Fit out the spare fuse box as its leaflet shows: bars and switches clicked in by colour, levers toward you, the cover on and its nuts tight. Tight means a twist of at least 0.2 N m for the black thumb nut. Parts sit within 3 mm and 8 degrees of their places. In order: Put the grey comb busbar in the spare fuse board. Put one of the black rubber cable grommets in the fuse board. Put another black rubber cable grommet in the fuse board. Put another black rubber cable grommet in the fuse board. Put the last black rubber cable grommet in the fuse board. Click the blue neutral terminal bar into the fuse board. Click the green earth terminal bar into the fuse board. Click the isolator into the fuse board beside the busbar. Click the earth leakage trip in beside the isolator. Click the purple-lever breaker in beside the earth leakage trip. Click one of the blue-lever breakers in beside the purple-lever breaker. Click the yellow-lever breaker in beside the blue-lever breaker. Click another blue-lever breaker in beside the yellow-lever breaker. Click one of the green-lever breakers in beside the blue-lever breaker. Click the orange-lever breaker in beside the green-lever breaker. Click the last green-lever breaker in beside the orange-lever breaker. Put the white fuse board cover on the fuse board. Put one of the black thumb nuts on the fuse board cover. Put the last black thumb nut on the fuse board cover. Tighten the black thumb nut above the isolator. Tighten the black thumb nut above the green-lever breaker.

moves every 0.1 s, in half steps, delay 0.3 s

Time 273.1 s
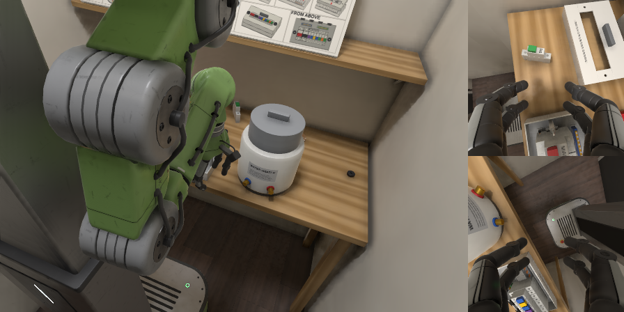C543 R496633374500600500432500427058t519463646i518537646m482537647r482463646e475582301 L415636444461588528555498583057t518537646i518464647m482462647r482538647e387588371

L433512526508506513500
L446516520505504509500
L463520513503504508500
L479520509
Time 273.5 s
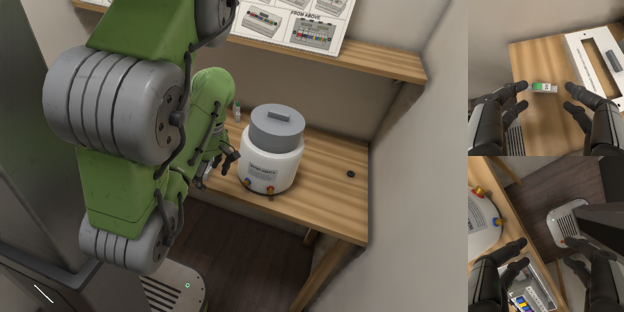C543 R496633373500600500432500427058t519463646i518537646m482537647r482463646e475582301 L397638451455582535560499580057t518537646i518464647m482462647r482538647e385589364

L488516504
L494508503502500502500
L498504500
hold
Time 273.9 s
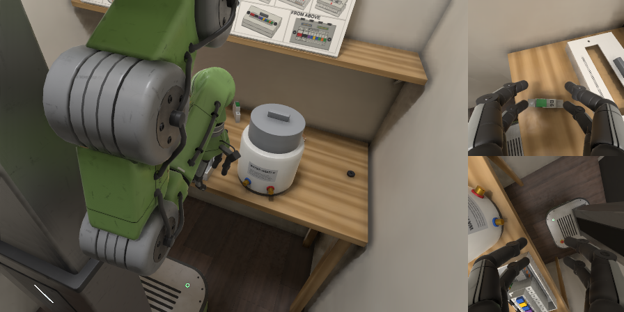C543 R496633374500600500432500427058t519463646i518537646m482537647r482463646e475582301 L391642453453580536561500579057t518537646i518464647m482462647r482538647e386590362

hold
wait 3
R502500502
hold
hold
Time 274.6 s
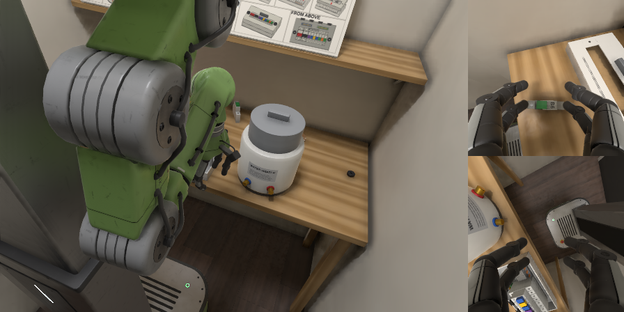C543 R496633374500600500432500427058t519463646i518537646m482537647r482463646e475582301 L391642453452580537561500579057t518537646i518464647m482462647r482538647e385590362

hold
L498514500
L498530500500502500500
L500534500
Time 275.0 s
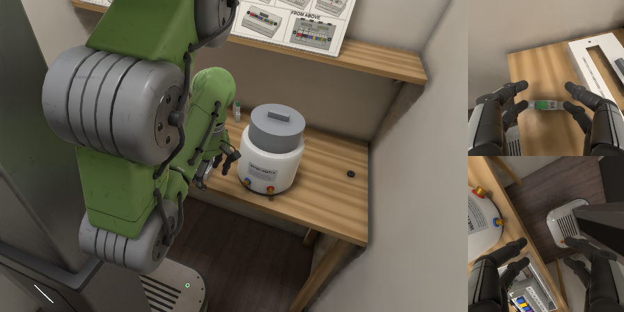C543 R496633374500600500432500427058t519463646i518537646m482537647r482463646e475582301 L391642453452580537561500579057t518537646i518464647m482462647r482538647e385590362

L500530502
L500518502
L500510500
hold
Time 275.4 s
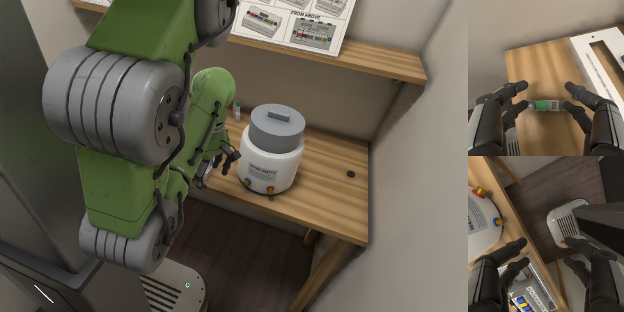C543 R496633374500600500432500427058t519463646i518537646m482537647r482463646e475582301 L391648453453580537562500578057t518537646i518464647m482462647r482538647e386592362

hold
L500500500
hold
Lm500508500r500492500
Lm500513501r500487501
Lm500513500r500487500
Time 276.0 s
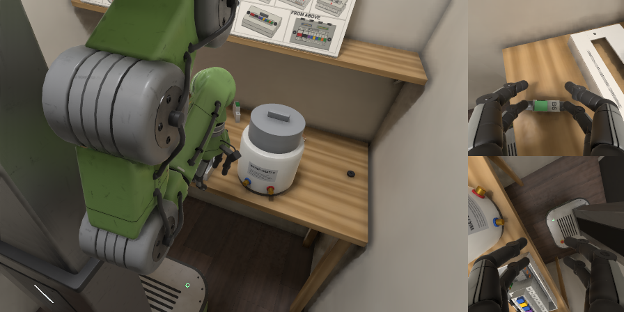C543 R496633374500600500432500427058t519463646i518537646m482537647r482463646e475582301 L391650453453580537562500578057t518537646i518464647m482462647r482538647e386592361

Lm500513500r500487500
Lm500514499r500486499
Lr500486498
Lm500514498
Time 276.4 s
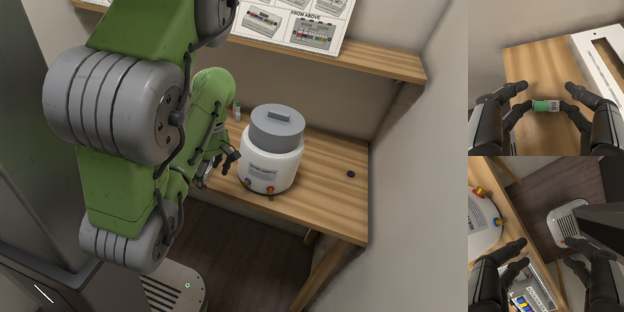C543 R496633374500600500432500427058t519463646i518537646m482537647r482463646e475582301 L391649453453580537562500578057t518537646i518464647m482471648r482529648e386592361

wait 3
R500500500 L502488500
R500500498 L504472499
L514458498500500498500
L527452494500498498500
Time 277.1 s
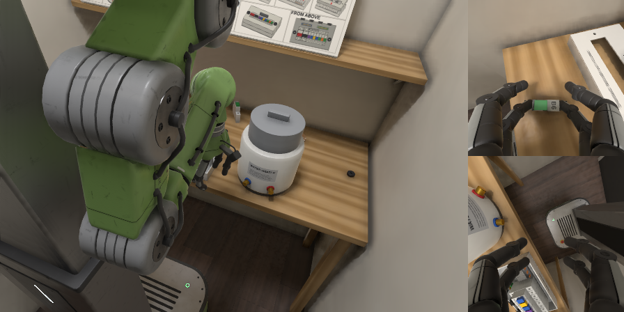C543 R496633374500600500432500427058t519463646i518537646m482537647r482463646e475582301 L391649453453580537562500578057t518537646i518464647m482472649r482528649e386592361

L553446491498496498500
R500500500 L575444485497496496500
L596448480495494495500
L608454477495492495500
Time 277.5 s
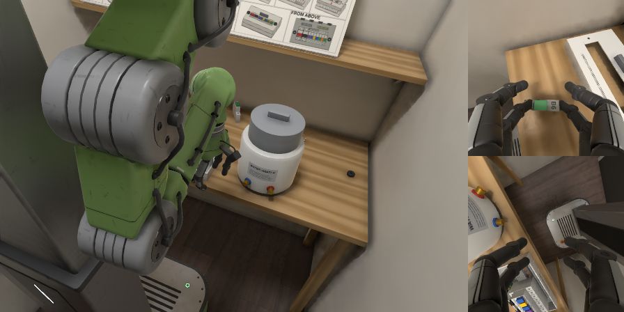C543 R496633373500600500432500427058t519463646i518537646m482537647r482463646e475582301 L395641452453580537561499579057t518537646i518464647m482472649r482528649e385590364

L618458477495492493500
L620462475495490493500
L622466475495488493500
L621472473495488493500
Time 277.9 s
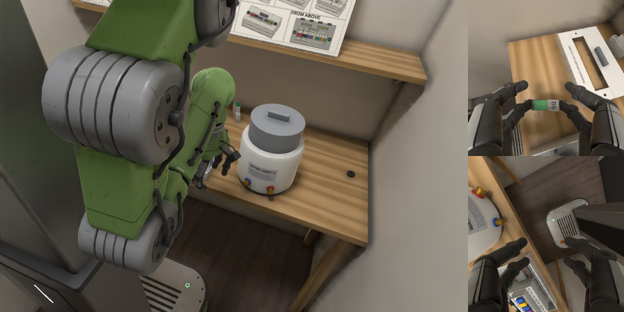C543 R496633373500600500432500427058t519463646i518537646m482537647r482463646e475582301 L415630447454583533558499581057t518537646i518464647m482472649r482528649e390587375

L623476473497488492500
L623480471497486492500
Re502500500 L623484467497486492500e587450532
Re502500500 L620490463497486492500e591446528
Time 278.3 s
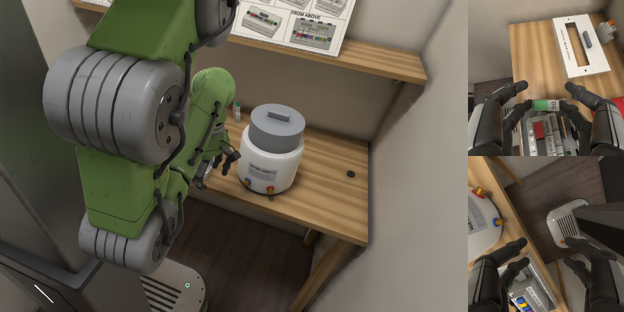C543 R496633374500600500432500427058t519463646i518537646m482537647r482463646e475582301 L440624442456585528552499586057t518537646i518464647m482472649r482528649e405580386

L617498457499484494500e594454521
Re496506503 L611506454502484498500e595462515
L589516455502488502500e584472506
L559524459503492506500e565484501
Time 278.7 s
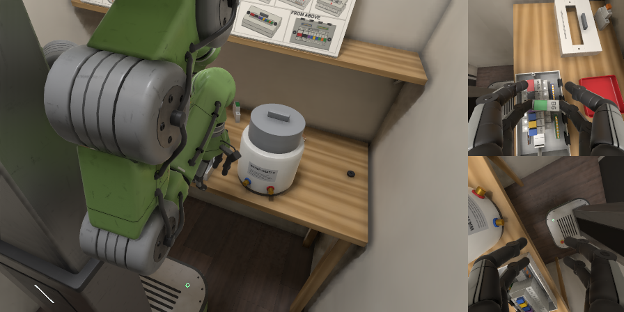C543 R496633374500600500432500427058t519463646i518537646m482537647r482463646e475582301 L465622435456587522543499590057t518537646i518464647m482472649r482528649e424570392

L527532464503496510500e544496496
L506540469502498512500
L491548477501500510500
L487552482501500508500
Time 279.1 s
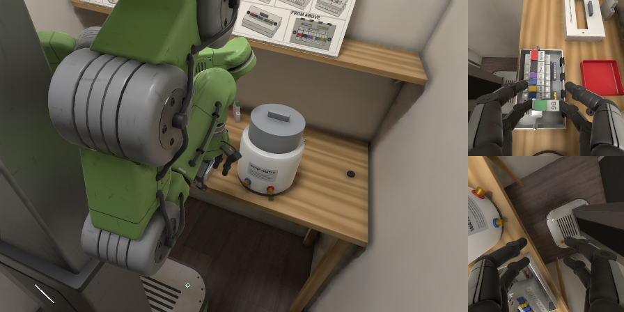C543 R496633373500600500432500427058t519463646i518537646m482537647r482463646e475583301 L481626426451585520535498594057t518537646i518464647m482472649r482528649e439566392

L488544490
L495534497500500502500
L498522500
L498516500
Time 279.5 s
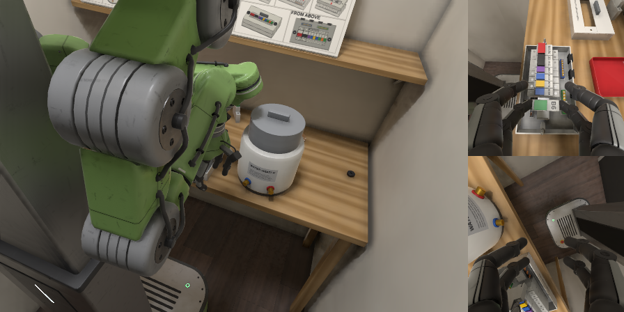C543 R496633373500600500432500427058t519463646i518537646m482537647r482463646e475583301 L479636421444580521535500594057t518537646i518464647m482472649r482528649e441571391

L498510498
hold
L498500500
hold
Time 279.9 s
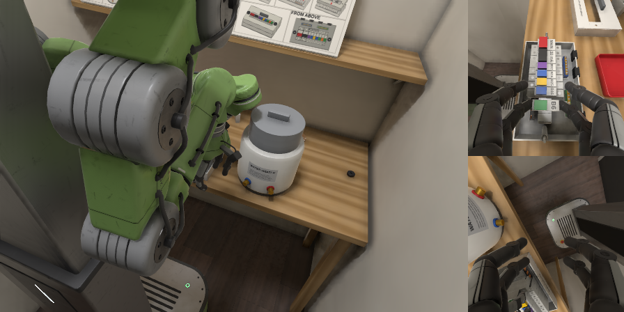C543 R496633373500600500432500427058t519463646i518537646m482537647r482463646e475583301 L479641421443580521535500594057t518537646i518464647m482472649r482528649e442574391

hold
hold
hold
hold
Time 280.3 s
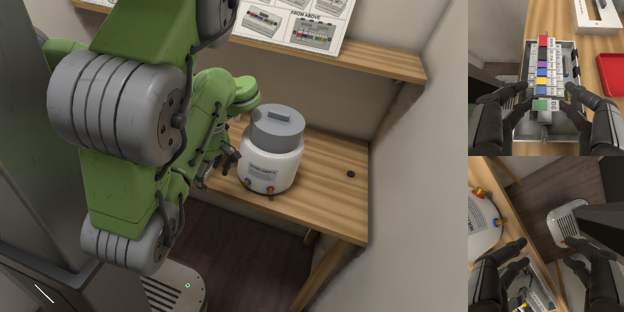C543 R496633373500600500432500427058t519463646i518537646m482537647r482463646e475583301 L479641421443580521535500594057t518537646i518464647m482472649r482528649e441574391

R496498499
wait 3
L492504499
L488508502
L488510502
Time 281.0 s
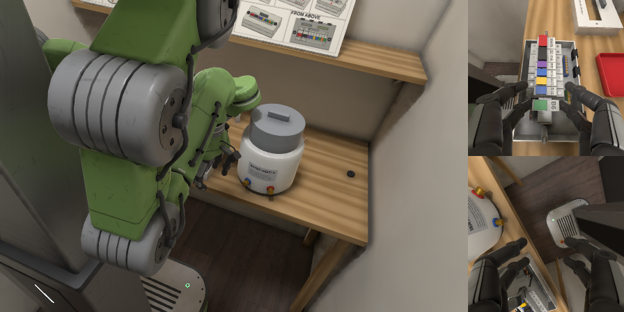C543 R496633373500600500432500426058t519463646i518537646m482537647r482463646e475583301 L479641421443580521535500594057t518537646i518464647m482472649r482528649e441574391

L492510501
L494510501
L496508501
L498508500
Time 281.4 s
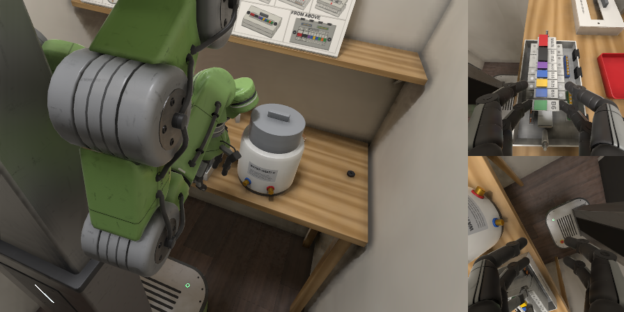C543 R496633373500600500432500427058t519463646i518537646m482537647r482463646e475583301 L478643422443580521535500594057t518537646i518464647m482472649r482528649e440576391

L500510500
L500512500
L496516499
L494518499500498500500
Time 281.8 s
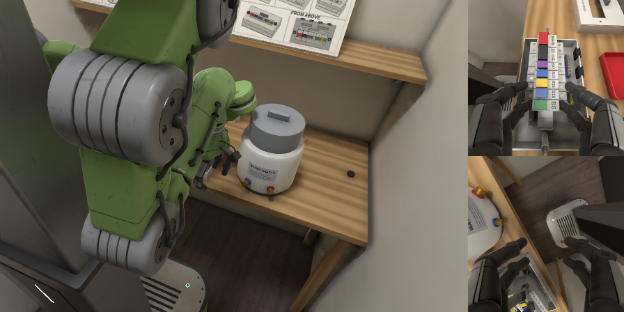C543 R496633373500600500432500427058t519463646i518537646m482537647r482463646e475583301 L478645422444580521535500594057t518537646i518464647m482472649r482528649e440577391

R498500502 L494522501
L496522501
hold
L498514498
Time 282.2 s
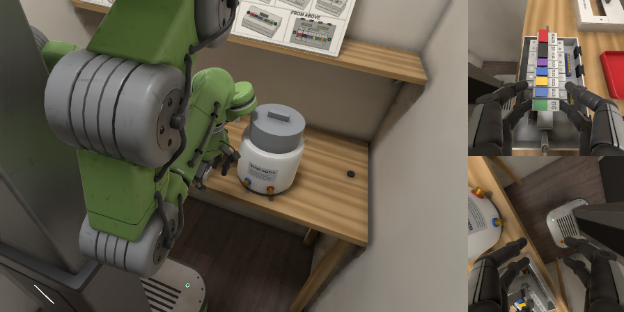C543 R495633373500600500432500427058t519463646i518537646m482537647r482463646e475583301 L478646422444580521534500594057t518537646i518464647m482472648r482528648e441578391

L496508499
L498502498
L498498498
hold
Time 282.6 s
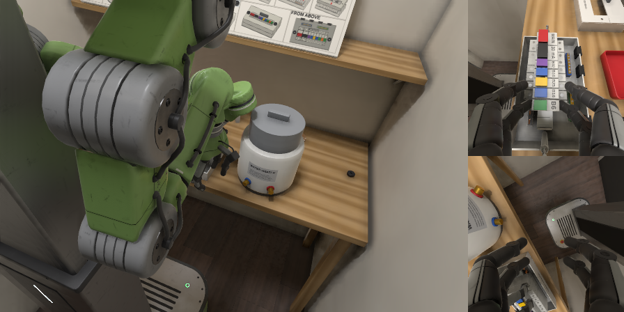C543 R496633373500600500432500427058t519463646i518537646m482537647r482463646e475583301 L478646422444580520535500594057t518537646i518464647m482472649r482528648e440578391

L498498498
hold
hold
Lm500490500r500509500
Lm500485500r500515500
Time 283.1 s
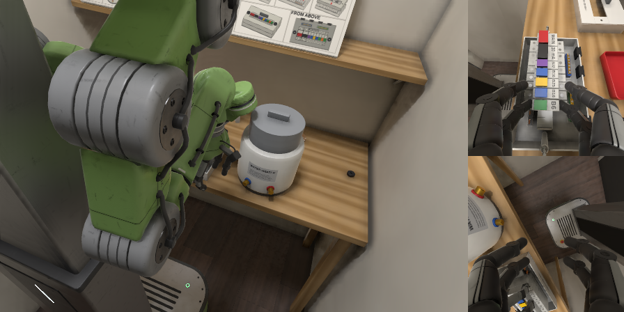C543 R496633373500600500432500427058t519463646i518537646m482537647r482463646e475583301 L477645422443580521534500594057t518537646i518464647m482472649r482528649e440577391

Lm500484500r500516500
Lm500490499r500510499
Lm500500498r500500498
Lm500504498r500496498
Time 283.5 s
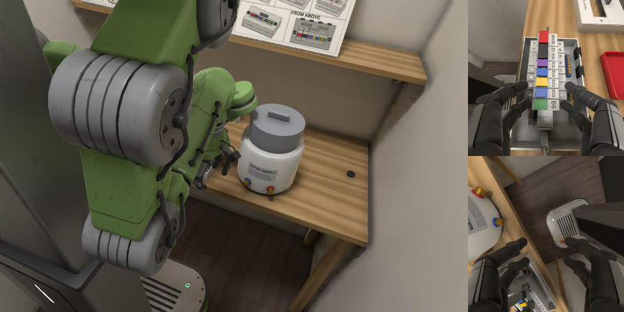C543 R496633373500600500432500427058t519463646i518537646m482537647r482463646e475583301 L478645422443580521534500594057t518537646i518464647m482460649r482540649e440577391

Lm500505498r500495499
hold
hold
hold
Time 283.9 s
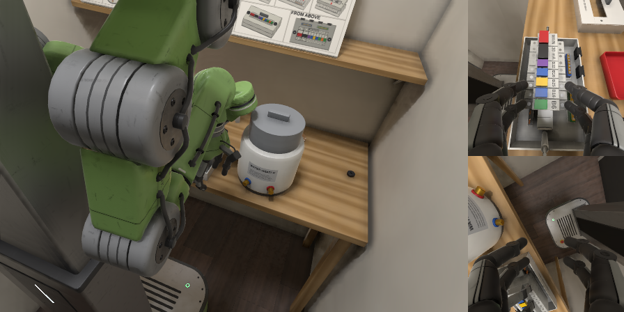C543 R496633373500600500432500427058t519463646i518537646m482537647r482463646e475583301 L477645422443580521534500594057t518537646i518464647m482462647r482538647e440577391

L498486500
L494468503500502500500
L479454521498512498500
L462452546494522499500
Re500502500 L440466573492532499500e436480507
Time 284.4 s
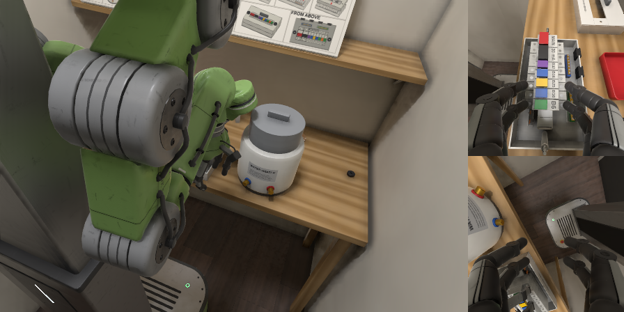C543 R496633373500600500432500427058t519463646i518537646m482537647r482463646e475583301 L477642422444580521535500594057t518537646i518464647m482463647r482538647e439576391

L426484591492542499500
L419500600492546501500
L417508602494548503500
L419514602496546503500
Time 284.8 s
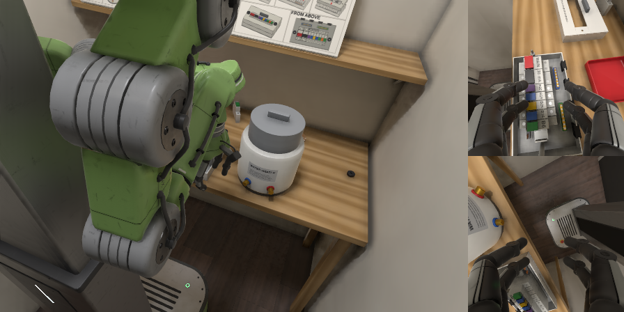C543 R496633373500600500432500426058t519463646i518537646m482537647r482463646e475583301 L467635435451582528554504584057t518537646i518464647m482463647r482538647e426572392

L419518602499546504500
L421520602499546504500
L421522602501546506500
L424524604503544506500
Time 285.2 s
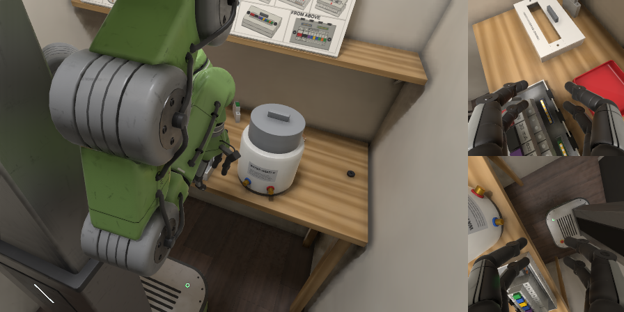C543 R496633374500600500432500427058t519463646i518537646m482537647r482463646e475583301 L451638457460583539578508562057t518537646i518464647m482463647r482538647e412577391

L424524604503542506500
L426524605503542506500
L430522609503540506500
L435520610503538504500
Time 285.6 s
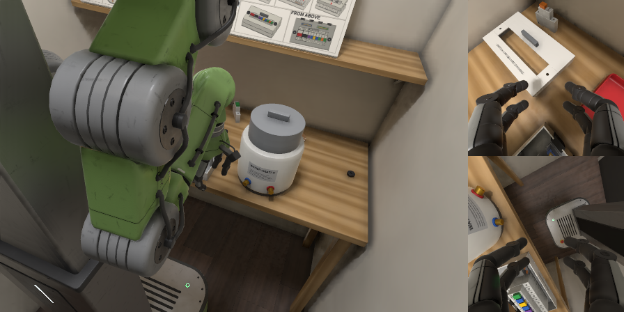C543 R496633373500600500432500427058t519463646i518537646m482537647r482463646e475583301 L436643478471582548593512536057t518537646i518464647m482463647r482538647e404581391

L437514614500536502500
L441510615498534500500
L448504616496530499500
L454500605495524497500
